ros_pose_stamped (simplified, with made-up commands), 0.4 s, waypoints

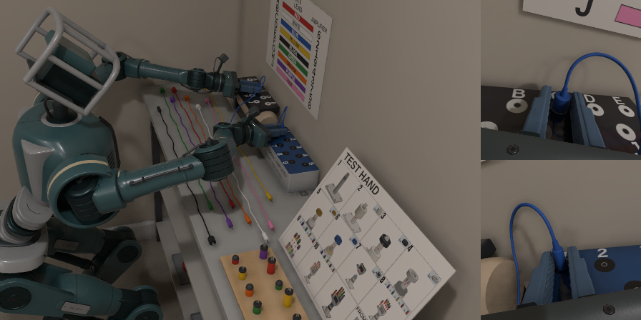R 672 -4 83, 98 14 -16, 14 -99 -1, 17. L 688 223 117, 95 -28 -15, -28 -96 0, 23. Base. Camera -38 -1301 951, 34 76 -56, 93 -38 5
right_pose: {position: {x: 0.6718, y: -0.0045, z: 0.0830}, orientation: {x: -0.761, y: -0.049, z: -0.645, w: 0.048}}
right_gripper: {position: 0.0173}
left_pose: {position: {x: 0.6883, y: 0.2226, z: 0.1170}, orientation: {x: 0.753, y: -0.105, z: 0.643, w: 0.093}}
left_gripper: {position: 0.0233}
base: {forward: 0.0000, left: 0.0000, turn_left: 0.000}

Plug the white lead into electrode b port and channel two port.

right_pose: {position: {x: 0.6570, y: -0.0101, z: 0.1030}, orientation: {x: -0.763, y: -0.050, z: -0.643, w: 0.047}}
left_pose: {position: {x: 0.6753, y: 0.2264, z: 0.1368}, orientation: {x: 0.754, y: -0.106, z: 0.642, w: 0.092}}
